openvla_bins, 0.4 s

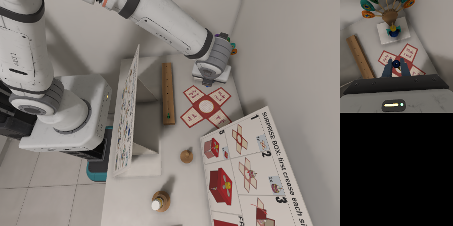R 151 -132 582, 21 2 98, 94 27 -21, 21. Camera 636, -7 -43 -90

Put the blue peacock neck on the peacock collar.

148 62 145 132 148 166 42
